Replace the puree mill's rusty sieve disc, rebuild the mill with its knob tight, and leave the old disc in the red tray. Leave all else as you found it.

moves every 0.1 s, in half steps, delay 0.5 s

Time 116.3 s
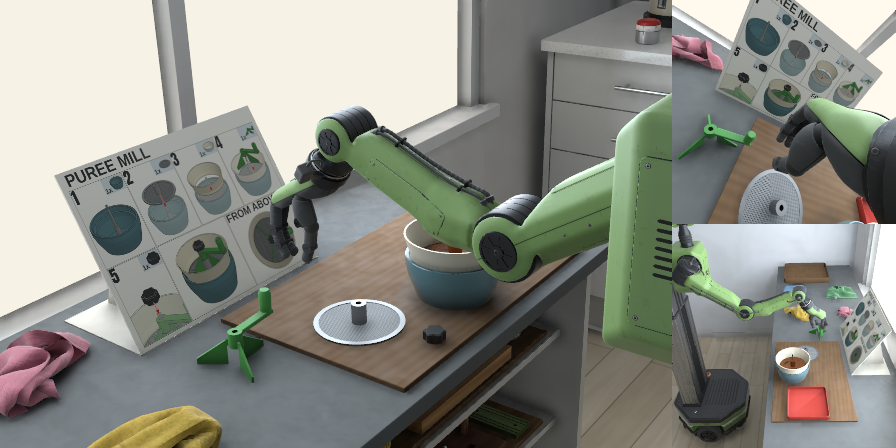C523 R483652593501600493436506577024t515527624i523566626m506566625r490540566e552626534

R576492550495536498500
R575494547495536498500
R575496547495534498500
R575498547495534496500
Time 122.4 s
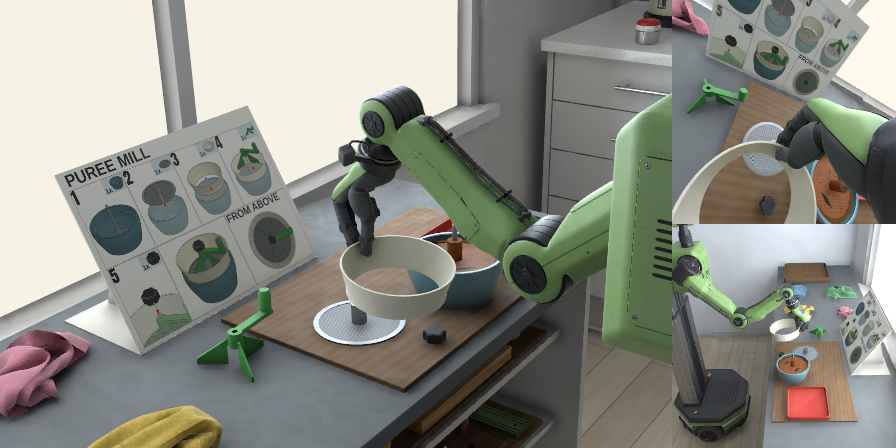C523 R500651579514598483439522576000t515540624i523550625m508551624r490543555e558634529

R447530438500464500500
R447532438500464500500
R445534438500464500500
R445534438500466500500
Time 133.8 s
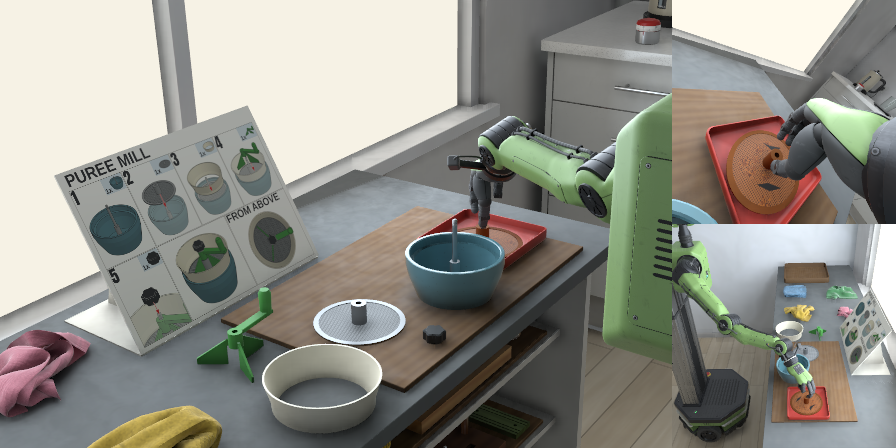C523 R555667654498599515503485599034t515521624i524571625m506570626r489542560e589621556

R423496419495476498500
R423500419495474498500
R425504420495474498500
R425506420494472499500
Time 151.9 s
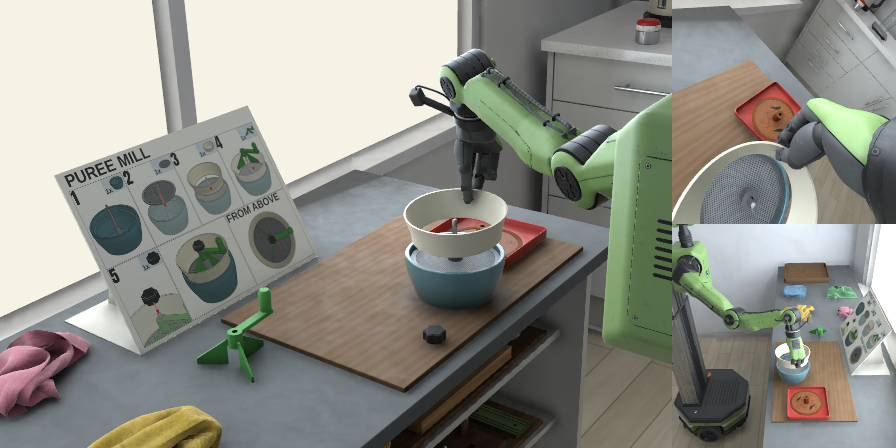C523 R549652631488596475545528585000t515539624i523549625m507550624r490543556e579612559

R500518500
R498510499
hold
hold
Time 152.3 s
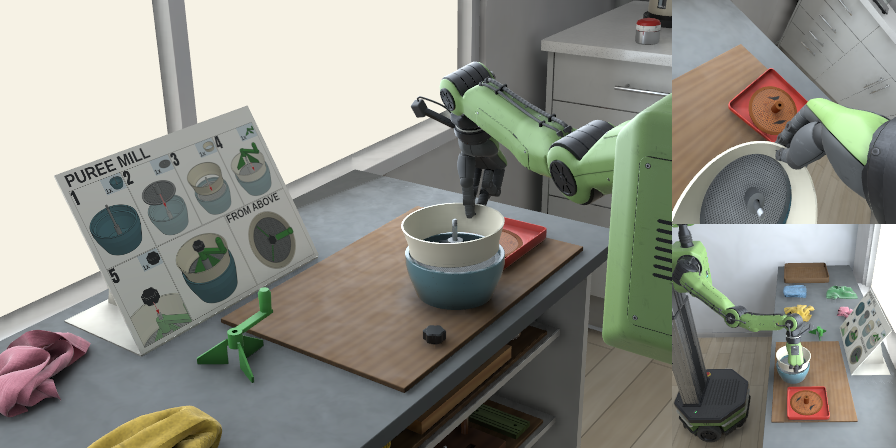C523 R549659631486595472551531580000t514539624i523549625m507550624r490543556e578612559

Rt505525489i497489495m498488493
R500498500t501509497i499496498m499496498
R500496500t500499500i500501500m500501500
R500492500t500498500i500502500m501502500
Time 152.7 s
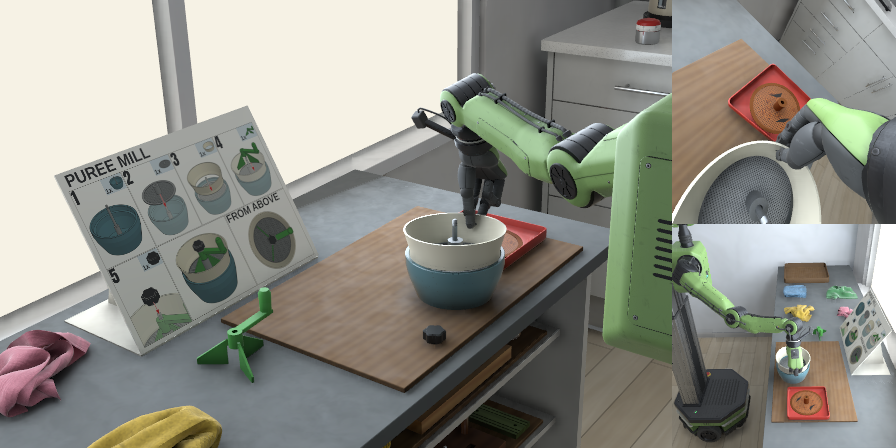C523 R549662631486595472551531580000t514539624i524549625m507550624r490543556e578612558

R503480503t500497500i500503500m501503500
R505468509500498500500t500497500i500504500m500504500
R498460505502494501500t501488500i500515501m500513500r500498504
R485462495502490501500t501485500i500515500m500517500r500497506
R458472476504482500500t501489500i500515500m500514500r500497507
R436482462506472501500r500499506
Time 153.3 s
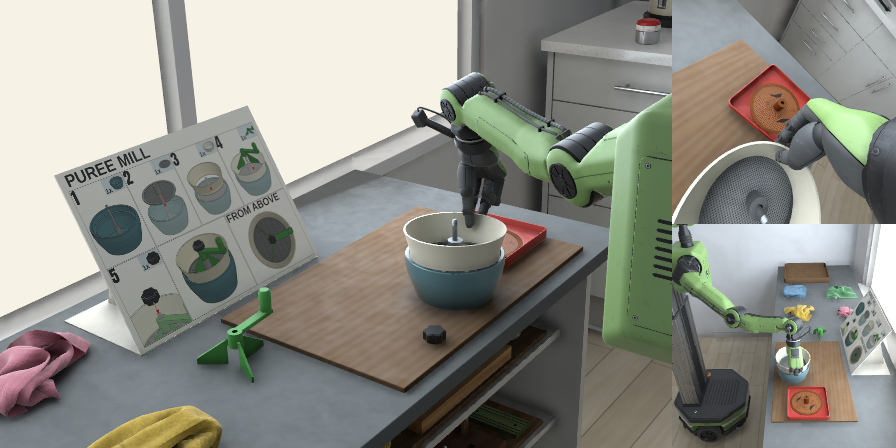C523 R549660631486595472551531580000t514537624i524551625m507553625r490543556e578612559

R427490453506466501500m499502500
R426494455507464503500
R430500457507464503500
R430502460505464502500r500500501
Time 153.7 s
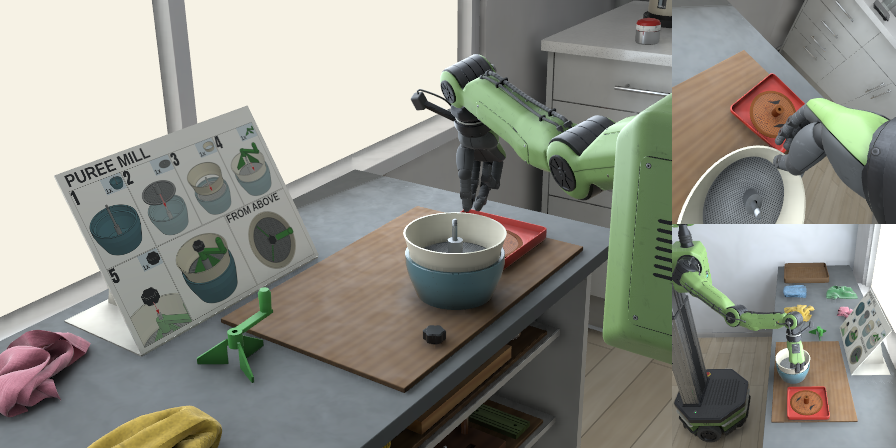C523 R545652630488595473544530585030t515523624i524567625m507569625r490540562e577612559

R429502459505464502500
R429502459507464503500
R430504460507464503500
R430504460507464503500
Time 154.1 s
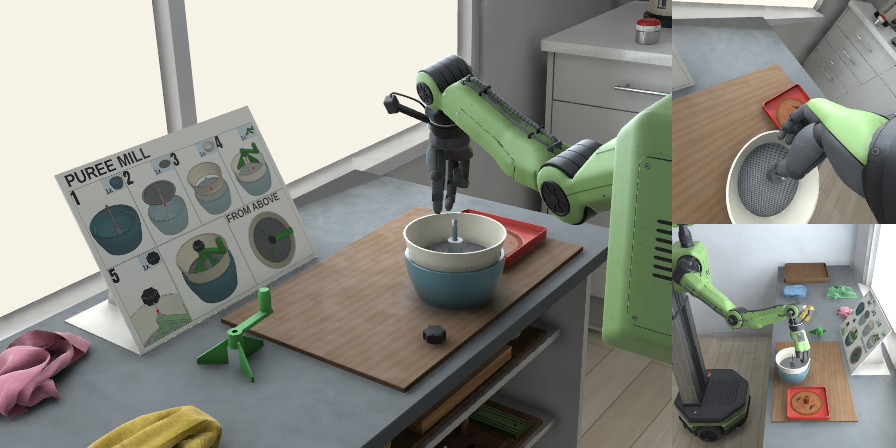C523 R530651620493597476519525595035t515522624i524571625m506571625r490540565e573619553

R430506457507462503500
R430506457505464502500
R428506456505464502500
R426506455507464503500
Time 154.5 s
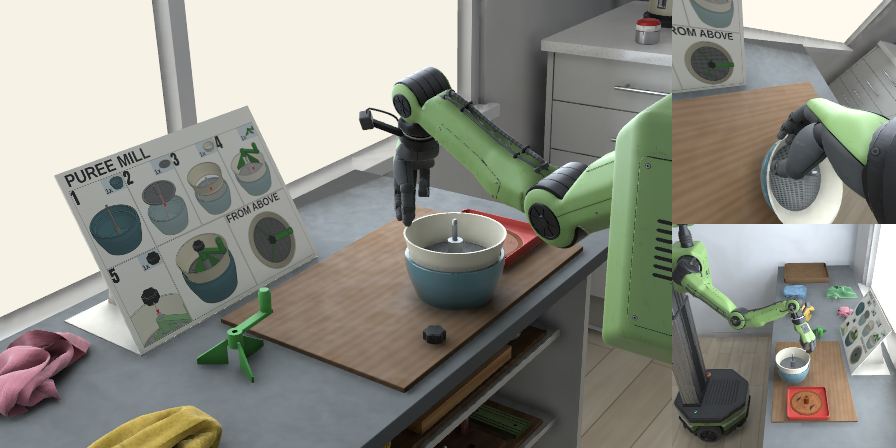C523 R517651613497598479495521598035t515522624i524571625m506571625r490540566e567624547

R425510453509464504500
R423510452509464504500
R422512449507464503500
R418512447507464503500
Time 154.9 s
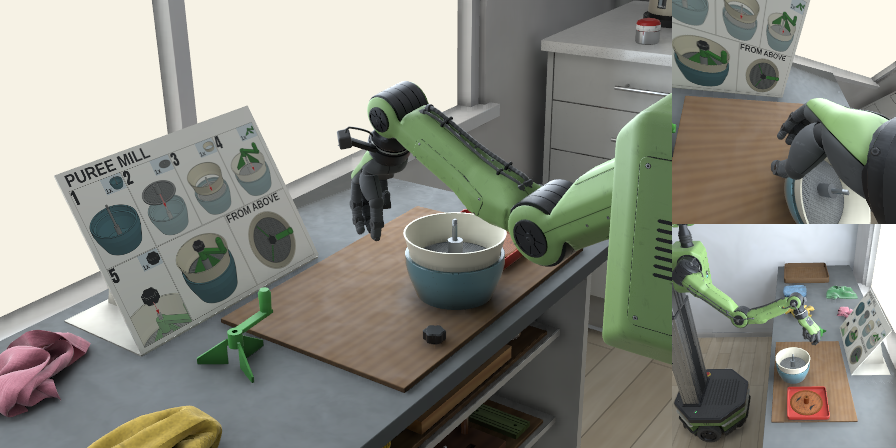C523 R500653603501599483464516592035t515522624i524571625m506571625r490540566e560626541

R415516446509464504500
R415518446509464504500
R420518448509468504500
R429520454507472503500
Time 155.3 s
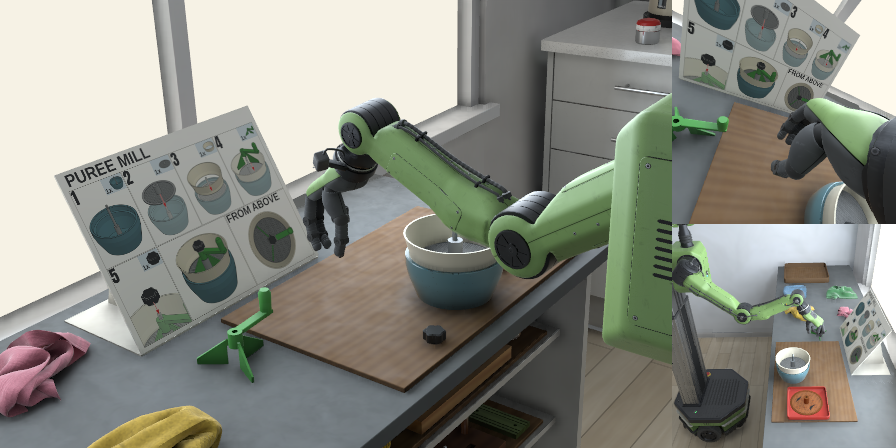C523 R486654594502599489442510581035t515522624i524571625m506571625r490540566e552626534

R451522469505482502500
R473522481504490502500
R489514491
hold
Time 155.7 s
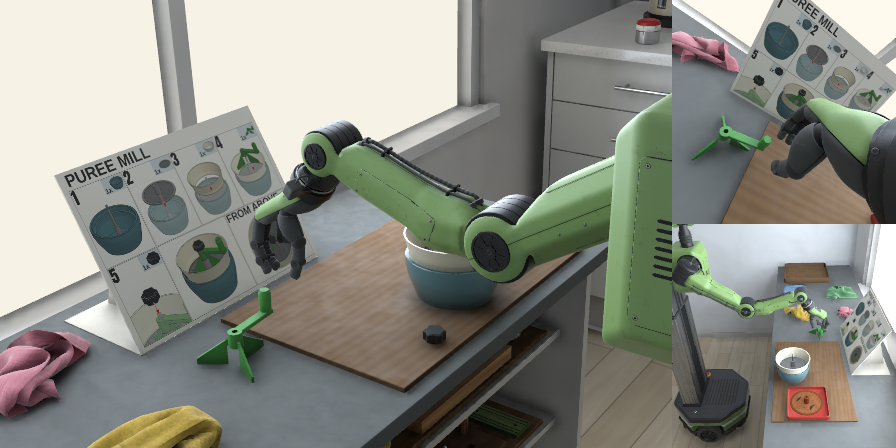C523 R468658583501600496422503562035t515522624i524571625m506571625r490540566e544623527

hold
hold
R499514497t500503500i500495500m500497500
R499528493500500500500t500504500m500496500
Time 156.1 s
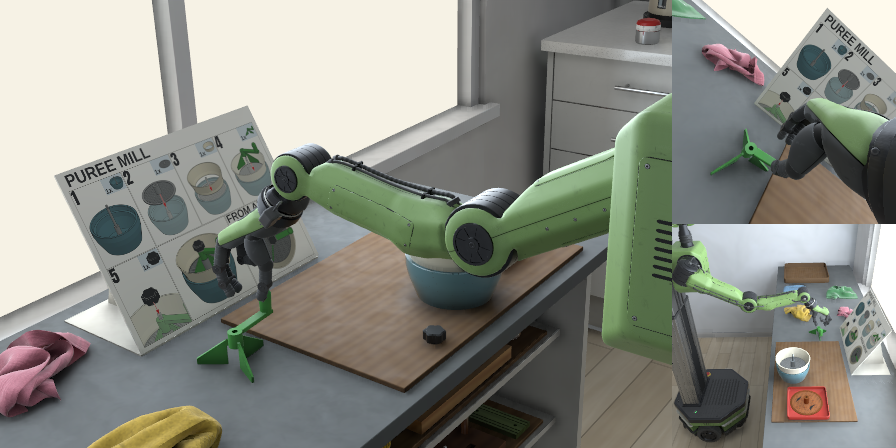C523 R458663577500600500414500552035t515522624i524571625m506571625r490540566e540620525

R501540492i500494500
R501544494t500503501i500494500m500496501
R500538496500500500500t500503501i500494500m500496501
R499526497t500504500i500494500m500495500
R500512500t500506500i500494500m500494500
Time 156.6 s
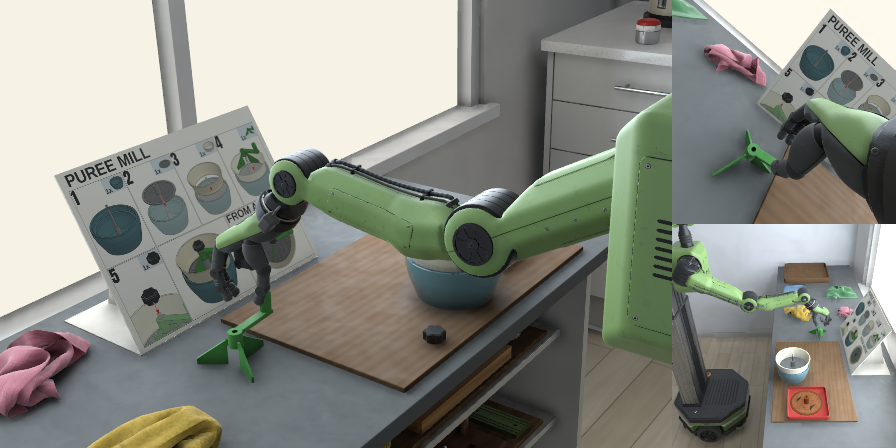C523 R458665576500600500415500552031t515523624i524569626m506570625r490540566e540621525

Rt500506500i500494500m500494500
Rt499500500m500495500
Rt500499499i499499499m500494499
Rt500505499i499496499m500499499
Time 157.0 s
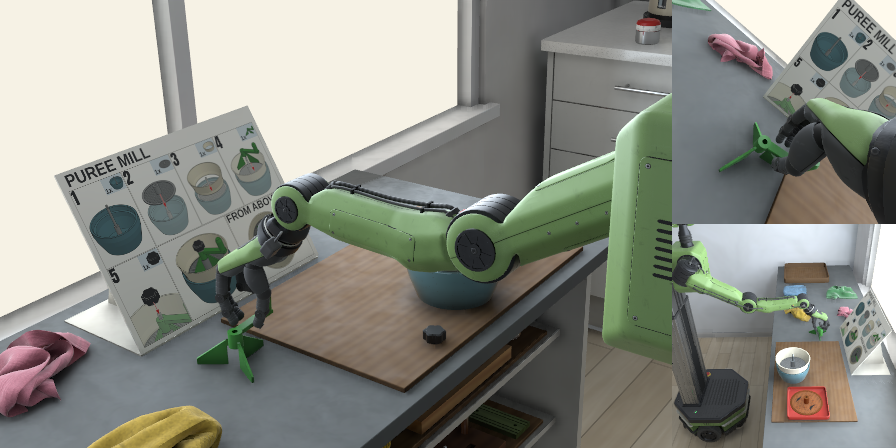C523 R458674575500600500414500552021t515527625i524562626m506565626r490540566e541621524

Rt502517496i498493498m500496498r500501498
Rt503527491i498488496m499492496r500500497
Rt504531487i497484493m499487493r500500497
Rt504530488r500500497
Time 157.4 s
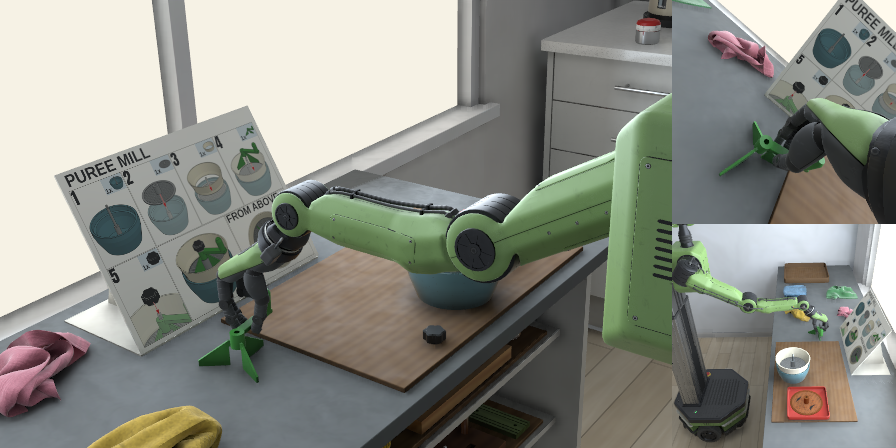C523 R458674575500600500414500552014t515529625i525557626m506558626r490540566e541621524

Rm499486493r500500497
R500498500r500500497
R500484500r500500497
R505470502
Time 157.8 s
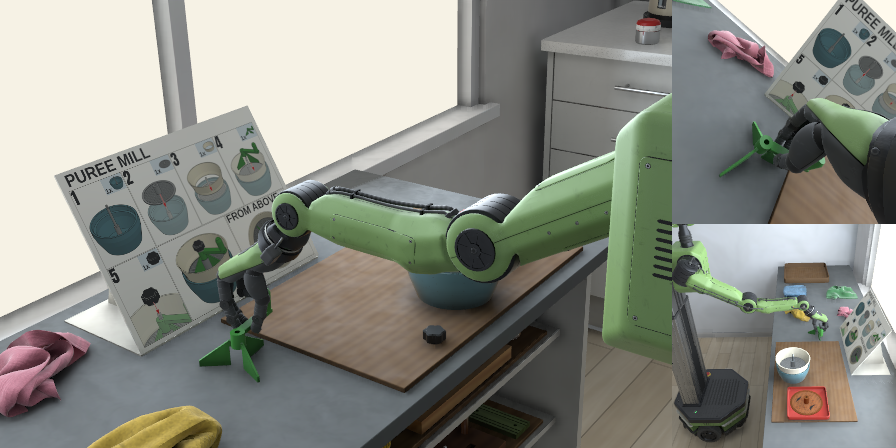C523 R458674575500600500414500552010t515532624i525557626m506558625r490540563e541621524

R526462510500504500500r500501497
R548456520500510500500
R566452528500516500500
R579452534500522500500r500501499
